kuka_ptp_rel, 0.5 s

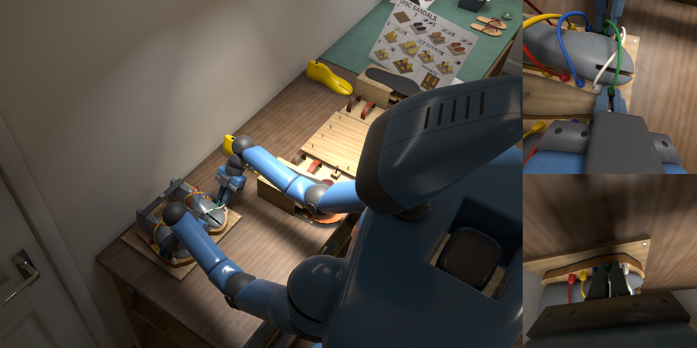R joints 4 38 63 29 -98 -87, 661 -149 876, 7 48 -88, -100 5 -5, 11. L joints -13 38 61 29 -92 -74, 636 -24 874, 0 -49 -87, -100 0 -1, 11. Torso joints 646. Base. Camera -119 680 2285, 40 -54 -75, -80 -60 0

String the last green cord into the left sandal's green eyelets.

R: PTP_REL {A1 0.05, A2 0.24, A3 -0.17, A4 -0.02, A5 -0.14, A6 0.06}
R: GRIP(0.1)
L: PTP_REL {A1 -0.01, A2 -0.06, A3 0.33, A4 -0.04, A5 -0.16, A6 0.18}
L: GRIP(0.0)
